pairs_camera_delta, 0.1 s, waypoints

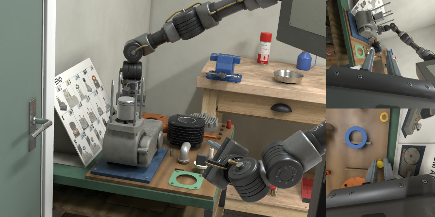R -130 61 2094, -6 100 7, -100 -5 -8, 15. L 112 107 1363, -35 -23 91, 53 -84 0, 30. Base. Camera 1542, 8 -95 -31

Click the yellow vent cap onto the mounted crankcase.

R: position x=+12 y=-25 z=-18 rotation rx=-0.4 ry=+0.4 rz=+0.4 grip=-15 | L: position x=+0 y=+0 z=-1 rotation rx=-0.5 ry=+0.0 rz=-0.3 | base forward=+0 left=+0 turn_left=+0.1
